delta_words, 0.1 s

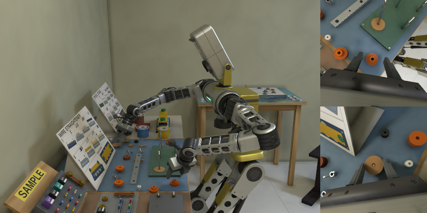R -263 712 1717, -45 82 -36, -62 0 78, 51. L 50 681 1273, -28 82 50, 88 0 48, 61. Base. Camera 733, -1 28 96, 100 2 0

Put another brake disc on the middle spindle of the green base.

R right 6 up 26 near 6 tipaway 0 close 6 L right 0 B500500500
